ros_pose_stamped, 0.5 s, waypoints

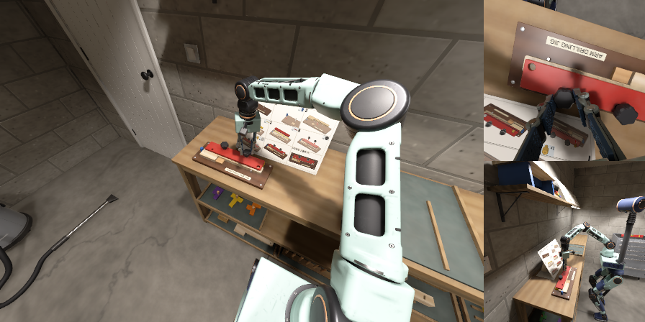R 469 384 89, 0 -1 -100, -51 86 -1, 35. Base. Camera -10 169 609, 59 30 -75, 45 -89 0
pose: {position: {x: 0.4686, y: 0.3838, z: 0.0892}, orientation: {x: -0.266, y: 0.964, z: -0.003, w: 0.000}}
gripper: {position: 0.0350}
base: {forward: 0.0000, left: 0.0000, turn_left: 0.000}

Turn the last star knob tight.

pose: {position: {x: 0.4678, y: 0.3854, z: 0.0891}, orientation: {x: 0.310, y: 0.951, z: -0.001, w: 0.002}}
gripper: {position: 0.0265}
base: {forward: 0.0000, left: -0.0001, turn_left: 0.000}
